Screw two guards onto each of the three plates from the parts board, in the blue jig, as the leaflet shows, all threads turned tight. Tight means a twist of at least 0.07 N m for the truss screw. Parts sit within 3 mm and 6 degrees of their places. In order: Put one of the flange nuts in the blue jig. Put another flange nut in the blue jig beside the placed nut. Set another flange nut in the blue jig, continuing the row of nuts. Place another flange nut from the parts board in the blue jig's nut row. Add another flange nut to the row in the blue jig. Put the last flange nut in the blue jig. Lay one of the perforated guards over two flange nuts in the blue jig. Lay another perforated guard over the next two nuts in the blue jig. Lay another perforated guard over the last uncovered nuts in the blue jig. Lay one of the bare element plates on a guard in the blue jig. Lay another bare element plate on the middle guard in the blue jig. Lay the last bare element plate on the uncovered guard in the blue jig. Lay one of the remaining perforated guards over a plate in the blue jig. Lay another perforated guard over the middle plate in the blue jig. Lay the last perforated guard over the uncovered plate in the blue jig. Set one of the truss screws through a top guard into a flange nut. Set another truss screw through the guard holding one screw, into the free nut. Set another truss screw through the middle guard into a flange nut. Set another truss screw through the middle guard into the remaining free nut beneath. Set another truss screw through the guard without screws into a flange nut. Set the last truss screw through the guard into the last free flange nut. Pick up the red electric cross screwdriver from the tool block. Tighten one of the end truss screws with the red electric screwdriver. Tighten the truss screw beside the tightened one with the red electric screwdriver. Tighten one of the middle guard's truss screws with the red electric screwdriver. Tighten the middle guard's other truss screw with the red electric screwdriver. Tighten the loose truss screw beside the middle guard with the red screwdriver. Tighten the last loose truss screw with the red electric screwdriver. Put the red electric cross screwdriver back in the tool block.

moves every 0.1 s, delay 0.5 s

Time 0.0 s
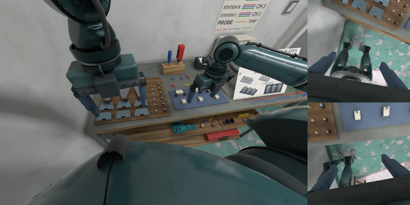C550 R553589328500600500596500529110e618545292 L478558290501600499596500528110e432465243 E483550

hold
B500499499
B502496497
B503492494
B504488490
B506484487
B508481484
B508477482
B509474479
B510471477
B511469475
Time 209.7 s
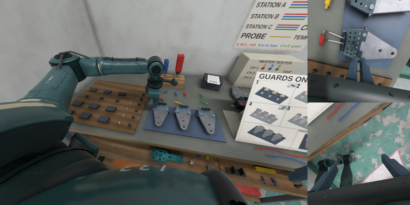C543 R607589258500600500587500451110e627547186 L502599345500600500481500402008e427541335 E529543

hold
L500499500
L500496500
L500494500
L500494500
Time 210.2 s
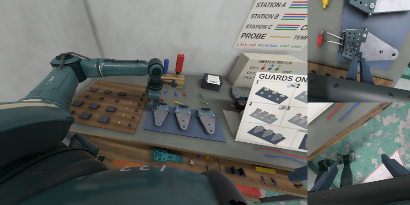C543 R607589258500600500587500451110e627547186 L502601345500600500481500402008e427542335 E529543

hold
hold
L500500500
hold
hold
L500502500
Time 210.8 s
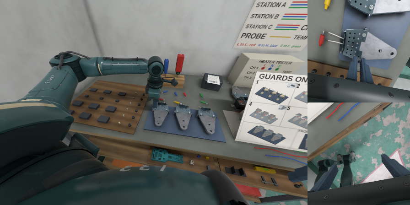C543 R607589258500600500587500451110e627547186 L502599345501600500481500402008e427541335 E529543

L500505500
L499507500
L500506500
L500504500
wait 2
L500500500
L500497500
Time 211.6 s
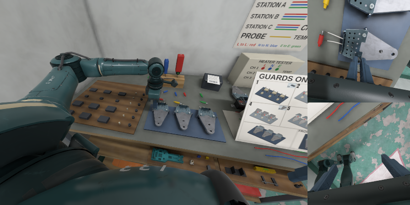C543 R607589258500600500587500451110e627547186 L502601345500600500481500402008e427542335 E529543

L500494500
L501494500
L500497500
L500499500
hold
hold
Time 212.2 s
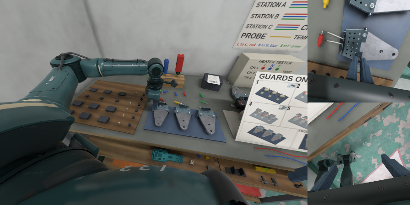C543 R607589258500600500587500451110e627547186 L502599345500600500481500402008e427541335 E529543

L500501501
L501502501
L501503501
L500503500
L499504500
L499506500
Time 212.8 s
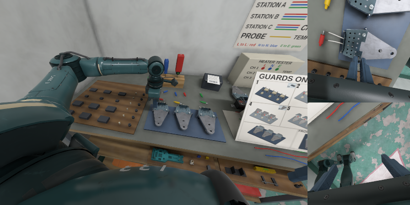C543 R607589258500600500587500451110e627547186 L502599345500600500481500402008e427541335 E529543

L500504500
hold
hold
L500500500
L500498500e501496501
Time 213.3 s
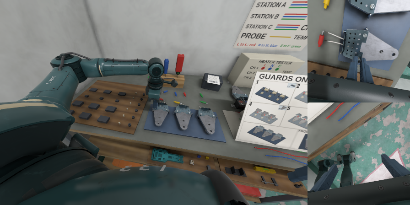C543 R607589258500600500587500451110e627547186 L502601345501600500481500402008e427542335 E529543

L501495500e501494500
L501494500
hold
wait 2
L499500499
L499501499
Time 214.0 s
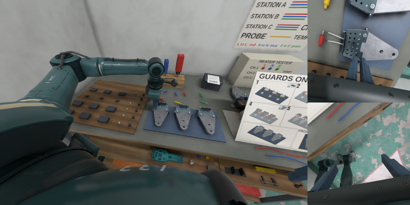C543 R607589258500600500587500451110e627547186 L502599345500600500481500402008e427540335 E529543

L499502499
L500503500
L500505500
L500506500
L500504500
hold
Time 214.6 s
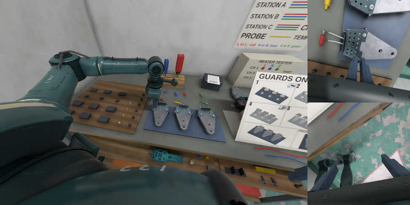C543 R607589258500600500587500451110e627547186 L502599345500600500481500402008e427540335 E529543

L500502500
hold
hold
L500499500
L500497500
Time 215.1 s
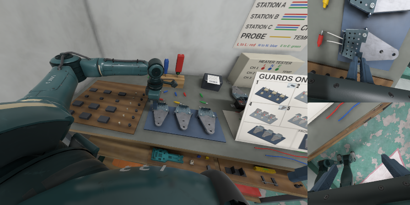C543 R607589258500600500587500451110e627547186 L502601345501600500481500402008e427541335 E529543

L500494500
L500494500
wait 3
L501502500
L501504500501500499500
hold
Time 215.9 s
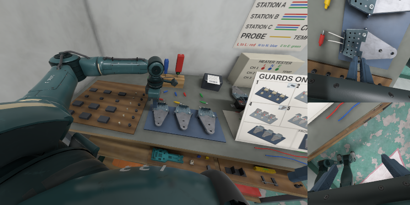C543 R607589258500600500587500451110e627547186 L502599345500600500481500402008e427540335 E529543

hold
L500500500
hold
hold
hold
L500501500499500501500
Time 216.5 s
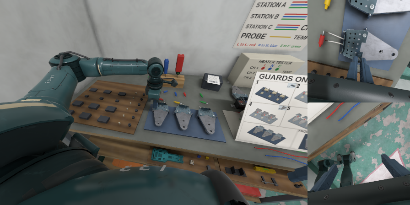C543 R607589258500600500587500451110e627547186 L502600345501600501481501402008e427541335 E529543

L500502500
L500502500
L500502500501500500500
hold
L500501500
L499502500
hold
L500501500
hold
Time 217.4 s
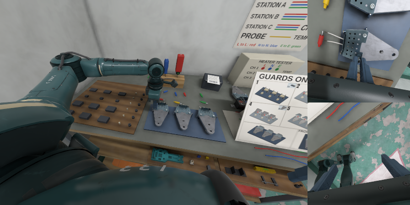C543 R607589258500600500587500451110e627547186 L502601345500600500481501402008e427541335 E529543

hold
L500502500
L500505500
L500506500
L500505500
L500503500
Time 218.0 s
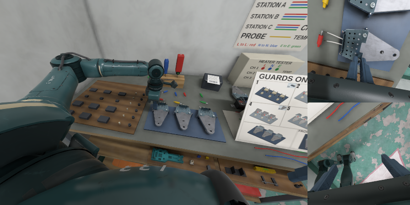C543 R607589258500600500587500451110e627547186 L502601345500600501481501402008e427542335 E529543

L500502500
hold
hold
L500502500500500500510
L500502500500500500506
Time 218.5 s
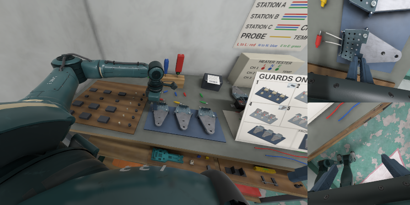C543 R607589258500600500587500451110e627547186 L502604345500600501481501402008e427543335 E529543

hold
hold
L500497500
L500492500
L501484500
L501474501
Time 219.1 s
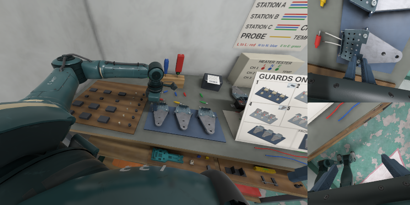C543 R607589258500600500587500451110e627547186 L502604345500600501481501402014e427543335 E529543

L503471504501497499540
L505475507501492498540
L506479510501487498540e505488501
L507482512502484497534
L509484513502483496500
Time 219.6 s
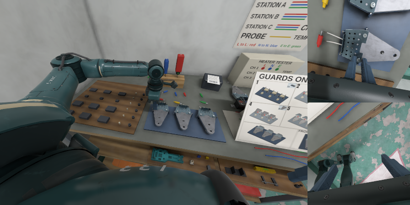C543 R607589258500600500587500451110e627547186 L502599345500600501481501402014e427540335 E529543

L509485514502482496500
L509486515503482497500
L509485515503482496500
L509485515502483496500
L509485516502483496500
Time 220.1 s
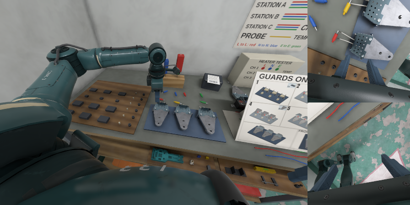C543 R607589258500600500587500451110e627547186 L505586350504600504503504400051e429535335 E529543

L509485515503482496500
L509485515503482497500
L509485515502483497500
L509485515502483496500
L508485515503482496500e509489500
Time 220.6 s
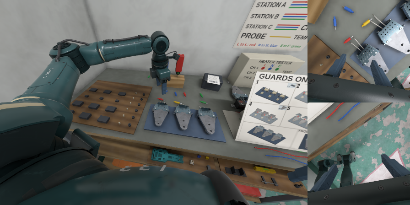C543 R607589258500600500587500451110e627547186 L511578358509599511537507407062e433533336 E529543

L508485515503482496500e510489500
L509485515503482496500
L509485515503483496500
L508485515502483497500
L508485515502482496500
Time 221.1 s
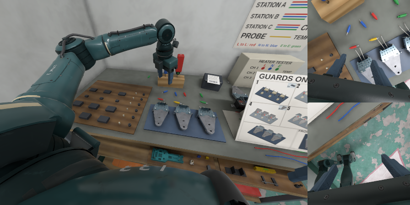C543 R607589258500600500587500451110e627547186 L516570367510598518566507425062e439528337 E529543

L508485515503482496500
L508485515503483497500
L508485514503484497500
L507487513503485496500
L505490509502489497500
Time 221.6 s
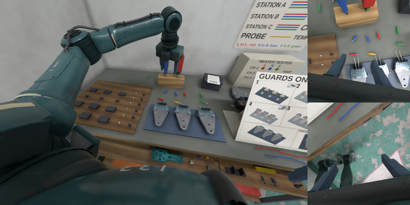C543 R607589258500600500587500451110e627547186 L521562375509596526588505453062e447525337 E529543

L502496504501495499500
hold
L500500500500500500500
hold
L500500500
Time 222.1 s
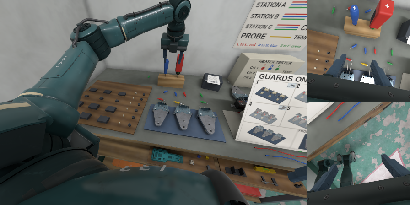C543 R607589258500600500587500451110e627547186 L525554383506594533598500483062e455521336 E529543

L498500500
L496501501 B500500498
L493500501500499500500 B501499496
L491500501500498500500 B502497494
L488500501 B502496492
